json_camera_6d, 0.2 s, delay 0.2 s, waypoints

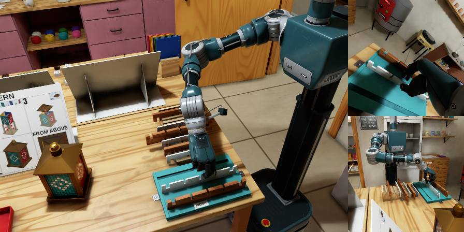R 107 184 978, 1 79 61, 28 58 -76, 15, tips 14 32 125, 24 62 125, 6 62 126, -10 41 59, -22 40 53. Base. Camera 849, -3 -76 -64
{"arm": {"position": [0.107, 0.184, 0.978], "rotation": [0.960, -0.177, 0.215, 0.278, 0.582, -0.764], "gripper": 0.015, "thumb": [0.014, 0.032, 0.125], "index": [0.024, 0.062, 0.125], "middle": [0.006, 0.062, 0.126], "ring": [-0.010, 0.041, 0.059], "little": [-0.022, 0.040, 0.053]}, "base": [0.000, 0.000, 0.000]}

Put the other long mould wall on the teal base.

{"arm": {"position": [0.076, 0.116, 1.012], "rotation": [0.961, -0.177, 0.214, 0.278, 0.582, -0.764], "gripper": 0.017, "thumb": [0.015, 0.031, 0.125], "index": [0.024, 0.062, 0.125], "middle": [0.006, 0.062, 0.126], "ring": [-0.010, 0.040, 0.065], "little": [-0.021, 0.040, 0.058]}, "base": [0.000, 0.000, 0.000]}
